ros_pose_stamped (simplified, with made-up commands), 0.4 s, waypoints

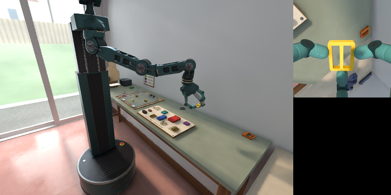R 637 380 143, 52 35 -78, 68 39 62, 41, tips 0 -30 137, 24 14 137, -23 14 136. Base. Camera 1010 -286 463, -75 56 -36, 59 80 0
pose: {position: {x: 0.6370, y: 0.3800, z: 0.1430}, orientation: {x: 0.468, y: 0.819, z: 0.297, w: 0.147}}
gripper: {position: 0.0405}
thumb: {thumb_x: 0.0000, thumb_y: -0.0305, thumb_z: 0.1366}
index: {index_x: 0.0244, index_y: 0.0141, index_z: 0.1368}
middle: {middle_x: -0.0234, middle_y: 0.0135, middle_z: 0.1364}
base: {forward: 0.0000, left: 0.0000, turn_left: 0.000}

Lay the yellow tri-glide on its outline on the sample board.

pose: {position: {x: 0.6374, y: 0.3799, z: 0.1428}, orientation: {x: 0.469, y: 0.819, z: 0.296, w: 0.146}}
gripper: {position: 0.0253}
thumb: {thumb_x: 0.0000, thumb_y: -0.0275, thumb_z: 0.1355}
index: {index_x: 0.0215, index_y: 0.0111, index_z: 0.1349}
middle: {middle_x: -0.0230, middle_y: 0.0109, middle_z: 0.1359}
base: {forward: -0.1092, left: 0.0000, turn_left: 0.000}
